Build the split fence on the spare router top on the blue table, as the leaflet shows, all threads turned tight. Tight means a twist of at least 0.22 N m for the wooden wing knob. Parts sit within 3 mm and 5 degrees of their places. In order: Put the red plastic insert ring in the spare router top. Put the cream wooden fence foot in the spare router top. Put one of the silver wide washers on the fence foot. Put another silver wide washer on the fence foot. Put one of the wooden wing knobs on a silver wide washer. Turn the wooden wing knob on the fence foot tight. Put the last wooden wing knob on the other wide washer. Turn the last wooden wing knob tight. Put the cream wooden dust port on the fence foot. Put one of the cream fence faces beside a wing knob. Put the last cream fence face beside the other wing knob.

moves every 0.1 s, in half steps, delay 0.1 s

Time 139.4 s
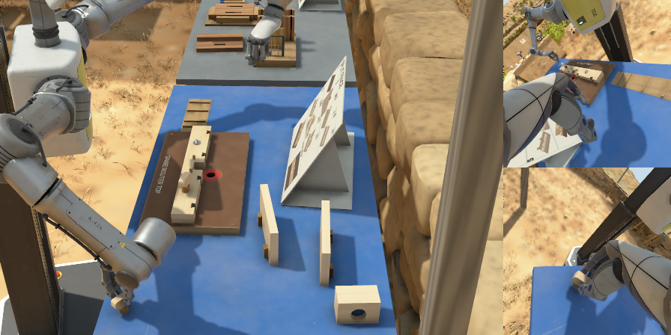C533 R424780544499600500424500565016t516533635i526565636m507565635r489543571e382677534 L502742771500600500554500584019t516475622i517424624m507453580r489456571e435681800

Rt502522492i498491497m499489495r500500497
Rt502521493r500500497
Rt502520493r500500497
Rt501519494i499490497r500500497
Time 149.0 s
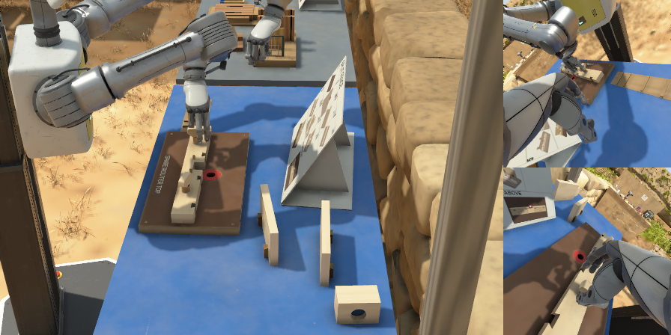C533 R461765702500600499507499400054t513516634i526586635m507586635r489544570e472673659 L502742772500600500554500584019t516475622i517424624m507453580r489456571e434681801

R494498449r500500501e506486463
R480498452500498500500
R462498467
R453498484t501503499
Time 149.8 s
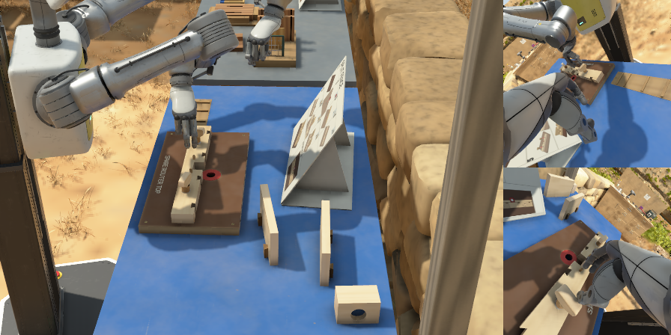C533 R451765695500600500509500400050t514520633i526586635m507586635r489544571e473670654 L502742772500600500554500584019t516475622i517424624m507453580r489456571e434681801

R513500541t499494500
R528500534500498500500
R539500517501498498500t499496500
R542500500501498498500
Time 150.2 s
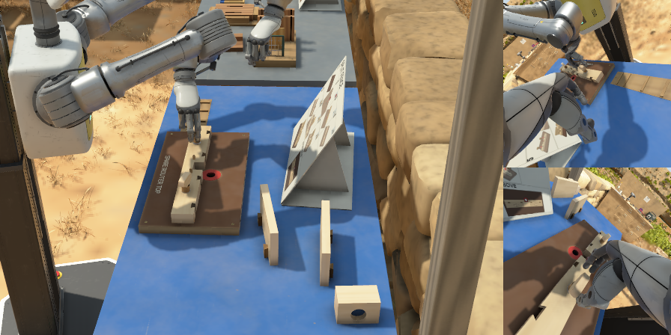C533 R455765703500600499510499401056t513514634i526586635m507586635r489544571e471673661 L502742772500600500554500584019t516475622i517424624m507453580r489456571e434681801

R538498480
R531498466t500502500
R515500457500498500500
R498500454t501505500
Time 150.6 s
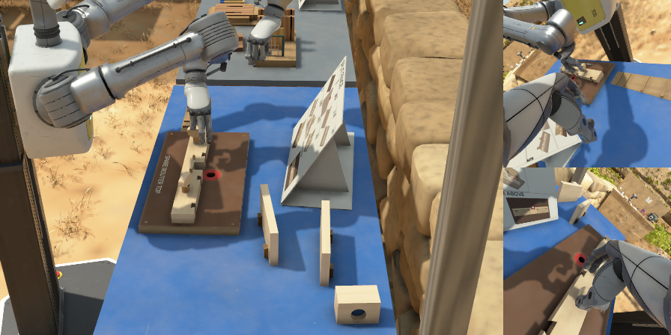C533 R463765699500600500511500401059t512510634i526586635m507586635r489544571e473672656 L502742772500600500554500584019t516475622i517424624m507453580r489456571e434681801

R480498459t501506500
R464498468t501507500
R454498485500498500500
R451498505
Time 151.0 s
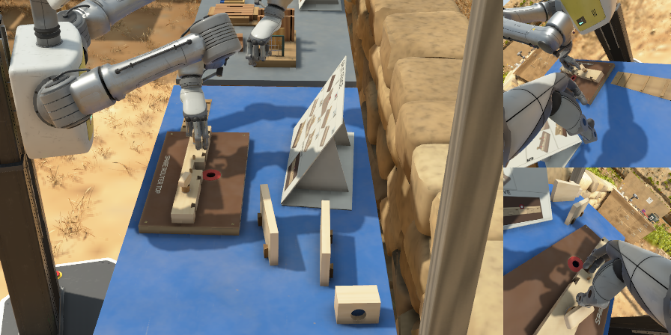C533 R459765692500600500512500401052t513518634i526586635m507586635r489544571e474671651 L502742772500600500554500584019t516475622i517424624m507453580r489456571e434681801

R458500525500496500500e489502541
R470500535t499497501
R490500542t499495501
R509500543t499494500
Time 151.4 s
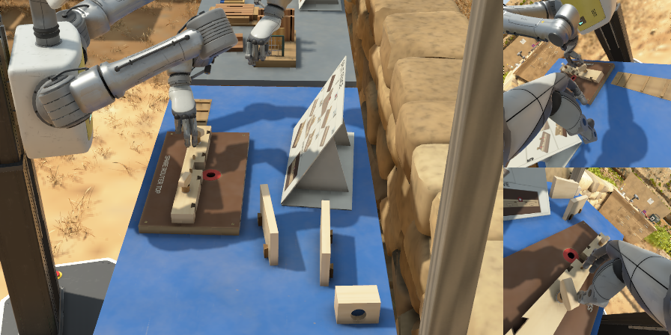C533 R451765697500600500514500401050t514520634i526586635m507586635r489544571e472671657 L502742772500600500554500584019t516475622i517424624m507453580r489456571e434681801

R526500533500498500500t499495500
R538498519t499496500
R543498501
R540500484
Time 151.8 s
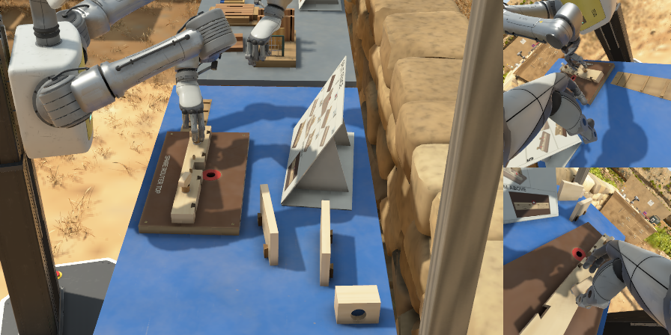C533 R457765703500600499515499401056t512513634i526586635m507586635r489544571e471672661 L502742772500600500554500584019t516475622i517424624m507453580r489456571e434681801

R530500467501498498500
R518500457t500502499
R498498454500498500500t501504499
R481498457t501506499
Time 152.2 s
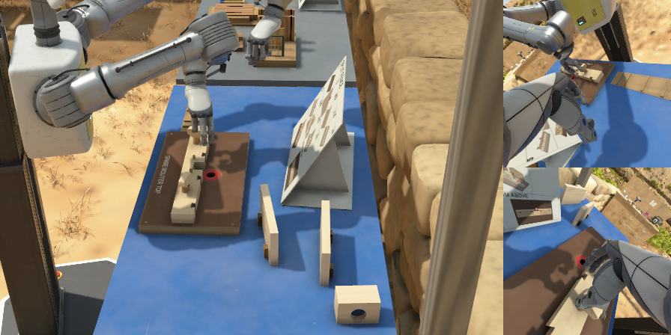C533 R463766697500600500516500401060t512510634i526586635m507586635r489544571e473672655 L502742772500600500554500584019t516475622i517424624m507453580r489456571e434681801

R466498469t501507500
R454498482500498500500
R452498503
R456500521
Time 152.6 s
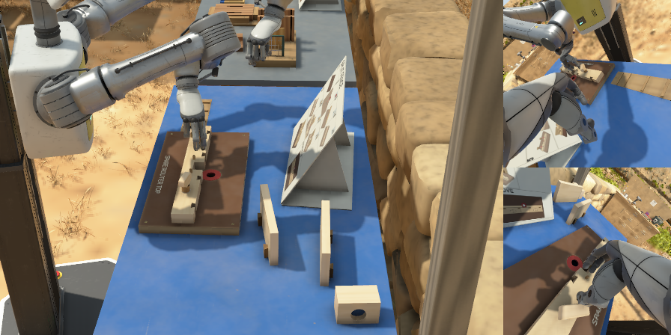C533 R457766692500600500516500401050t514520634i526586635m507586635r489544571e474670651 L502742772500600500555500584019t516475622i517424624m507453580r489456571e434681801

R470500535499498502500t499496500
R488500542t499495500e488506542
R508500542500498500500t499494500
R524500536t499495500
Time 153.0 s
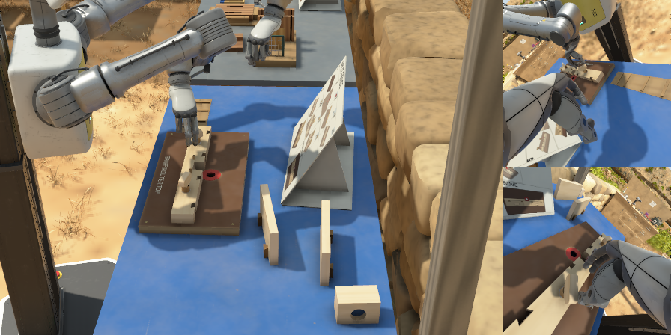C533 R452766699500600499517499402051t513518634i526586635m507586635r489544571e472671659 L502742772500600500555500584019t516475622i517424624m507453580r489456571e434681801

R537498521500498500500t499496500
R544498504
R542500485501498498500
R533500470
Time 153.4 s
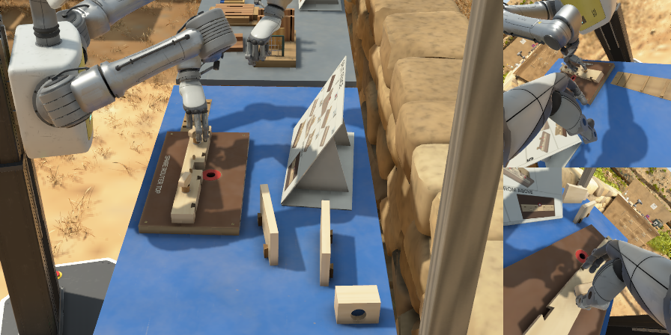C533 R460766703500600499518499402058t512512634i526586635m507586635r489544571e471672661 L502742772500600500554500584019t516475622i517424624m507453580r489456571e434681801

R517498458t500503501
R501498452500498500500
R482500456t501506500
R465500466500498500500t501507500
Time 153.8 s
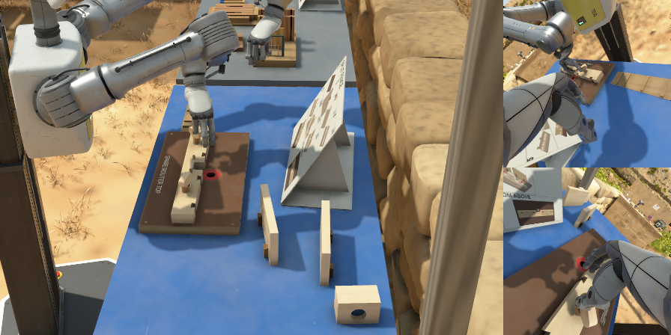C533 R463766695500600500520500402058t512511634i526586635m507586635r489544571e473671654 L502742772500600500554500584019t516475622i517424624m507453580r489456571e434681801

R455498484t501506500
R451498500500498500500
R457500519t500498500
R467500533t499496500
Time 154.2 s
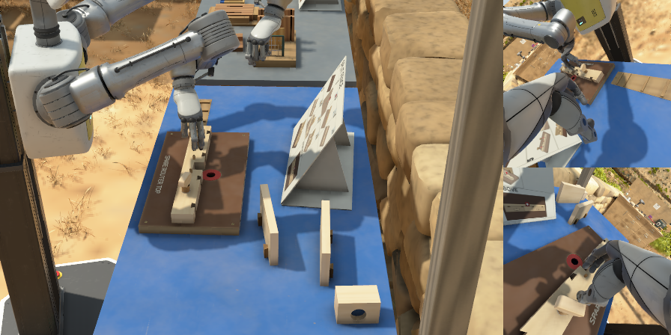C533 R455766692500600500520500402049t514521634i526586635m507586635r489544571e473670653 L502742772500600500555500584019t516475622i517424624m507453580r489456571e434681801

R488500542500498500500t499495500
R504500544t499494500
R522500535500498500500t499494500
R536498522t499495500
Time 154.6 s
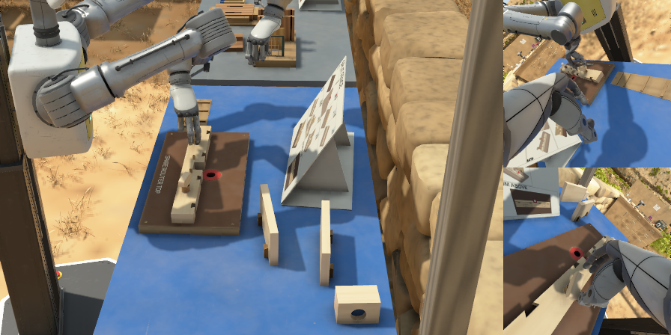C533 R453766701500600500521499402053t513517634i526586635m507586635r489544571e471672661 L502742772500600500554500584019t516475622i517424624m507453580r489456571e434681801

R539498507
R533498494500498500500
R525500485
R514500488t500502499
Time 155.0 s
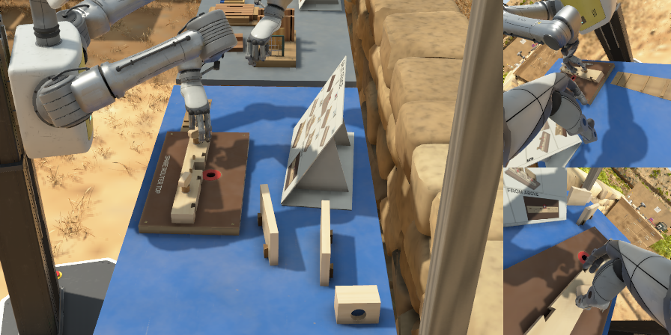C533 R461766703500600499523499403058t512511634i526586635m507586635r489544571e472673660 L502742772500600500555500584019t516475622i517424624m507453580r489456571e434681801

R492498497t501504499
R474498509e493498517
R465498515t501504500e490498525
R468498514
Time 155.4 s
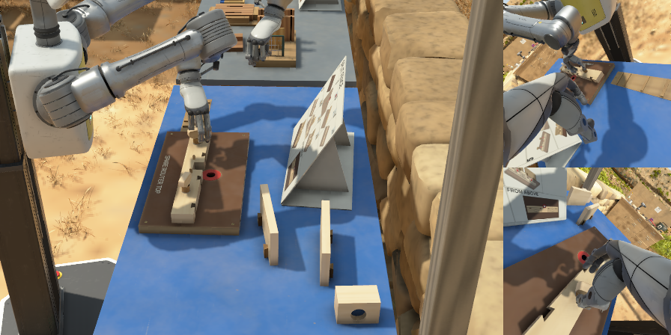C533 R459766703500600499523499403055t513515633i526586635m507586635r489544571e471672661 L502742772500600500555500584019t516475622i517424624m507453580r489456571e434681801

R481498506t500501501
R493500500
hold
hold
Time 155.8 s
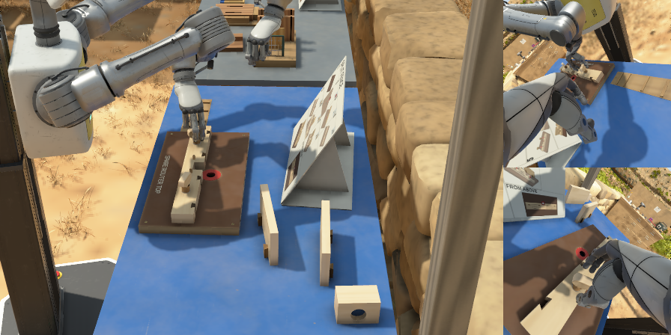C533 R456766705500600499523499403054t513516634i526586635m507586635r489544571e470672664 L502742772500600500555500584019t516475622i517424624m507453580r489456571e434681801

hold
hold
R497498498
R496498495
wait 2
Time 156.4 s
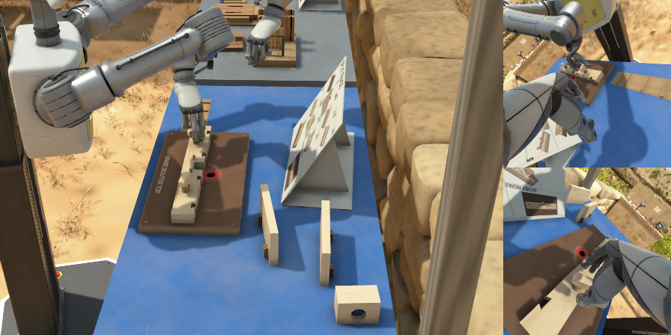C533 R455766705500600499523499403054t513516634i526586635m507586635r489544571e470672664 L502742772500600500554500584019t516475622i517424624m507453580r489456571e434681801

hold
Rt501503500i500497500m500497500
Rt501505500i500495500m500495500
hold
Rt501504500i500495500m500495500
Rt501504500i500495500m500495500
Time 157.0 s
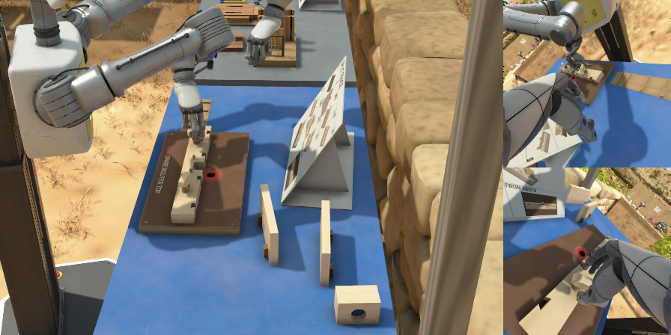C533 R455766705500600499523499403046t514520634i526582635m507582635r489544571e470672663 L502742772500600500554500584019t516475622i517424624m507453580r489456571e434681801

Rt501504500i500495500m500495500
Rt501504500i500495500m500495500
Rt501504500i500496500m500495500
Rt501504500i500496500m500495500
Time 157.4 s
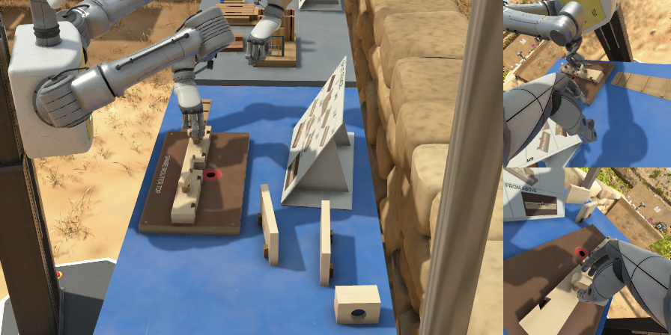C533 R455766705500600499523499403035t514524634i526576635m507576635r489544571e470672663 L502742772500600500554500584019t516475622i517424624m507453580r489456571e434681801

Rt501504500i500495500m500495500
Rt501504500m500495500
Rt501504500i500495500m500495500
Rt501504500i500495500m500495500
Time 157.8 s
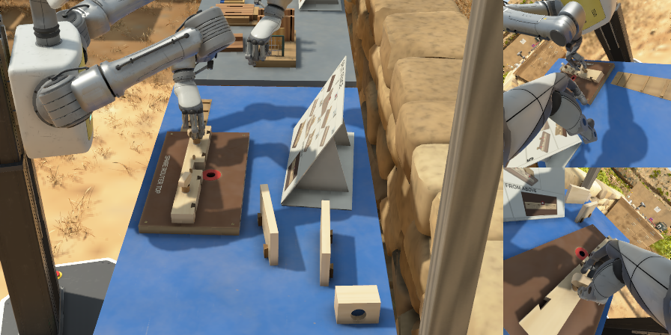C533 R455766705500600499523499403025t515529634i526570635m507570635r489544571e470672663 L502742772500600500554500584019t516475622i517424624m507453580r489456571e434681801

Rt501504500i500495500m500495500
Rt500499500i500495500m500495500
Ri500495500m500498500
Ri500495500m500500499
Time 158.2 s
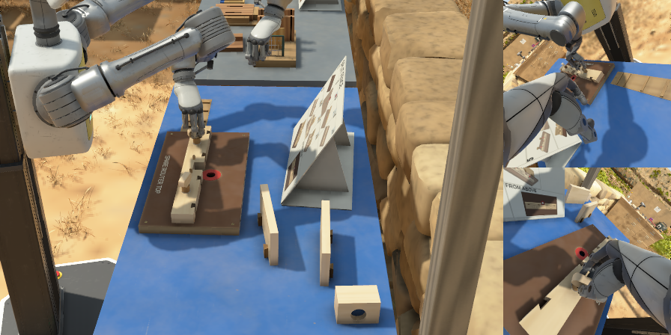C533 R455766705500600499523499403017t515531635i526565635m507565636r489544571e470672663 L502742772500600500554500584019t516475622i517424624m507453580r489456571e434681801

Ri500495500
Ri499495500
Rt501507499i499497499m500497499
Rt502518495i498492496m500492497r500500497
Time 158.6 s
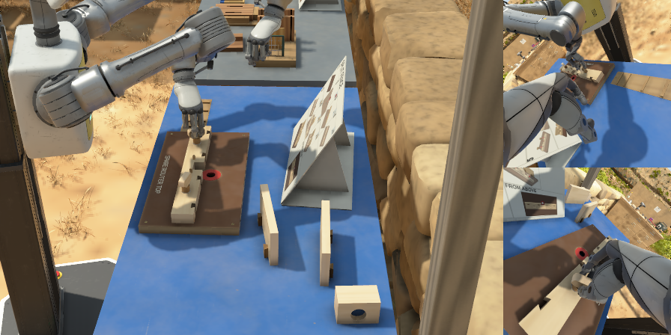C533 R455766704500600499523499403017t515529634i526560636m507565635r489544571e470672663 L502742772500600500555500584019t516475622i517424624m507453580r489456571e434681801

Rt503527491i497488494m499488495
Rt503528490i497486494m499488495r500500497
Rt502522493i497489496m499490496r500500497
Rt502521493r500500497
